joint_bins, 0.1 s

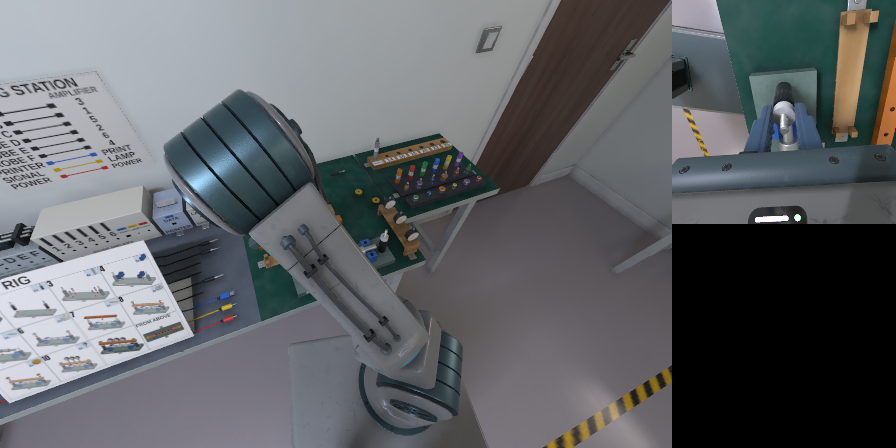R joints -61 32 -37 129 40 30 70, 392 190 108, 0 0 -100, 97 23 0, 23. Torso joints 566. Base. Head -9 52. Camera -2 139 771, 61 -9 -78, -15 -99 0

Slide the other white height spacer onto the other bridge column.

129 129 129 128 129 127 127 0 128 128 128 128 128 128
